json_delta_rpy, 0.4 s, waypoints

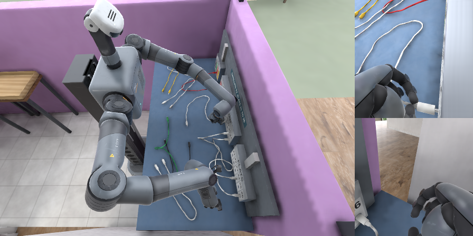R 484 -483 144, 40 11 -91, 9 -99 -8, 6, tips 18 30 107, 25 62 108, 6 44 75, -13 41 67. L 578 -38 68, 41 -22 -88, 55 -72 44, 0, tips 13 -41 107, 25 -54 109, 6 -45 63, -14 -43 56. Base. Camera 334 -569 984, -3 53 -85, 100 -1 -4

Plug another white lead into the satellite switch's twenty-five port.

{"right": {"position": {"x": 1.3, "y": -0.2, "z": -0.9}, "rotation": {"roll": 0.0, "pitch": 0.1, "yaw": 0.0}, "thumb": {"thumb_x": 0.0, "thumb_y": -0.7, "thumb_z": 0.5}, "index": {"index_x": 0.3, "index_y": 0.1, "index_z": 0.1}, "middle": {"middle_x": 0.0, "middle_y": 0.0, "middle_z": 0.1}, "ring": {"ring_x": -0.1, "ring_y": 0.1, "ring_z": 0.0}}, "left": {"position": {"x": 7.8, "y": -0.9, "z": 1.5}, "rotation": {"roll": 0.0, "pitch": -0.2, "yaw": -0.1}, "thumb": {"thumb_x": 6.4, "thumb_y": -12.2, "thumb_z": -7.2}, "index": {"index_x": -1.0, "index_y": 14.7, "index_z": -9.7}, "middle": {"middle_x": 0.0, "middle_y": 0.5, "middle_z": 0.4}, "ring": {"ring_x": 0.2, "ring_y": 0.6, "ring_z": 0.4}}, "base": {"forward": 0.2, "left": 0.0, "turn_left": 0.0}}
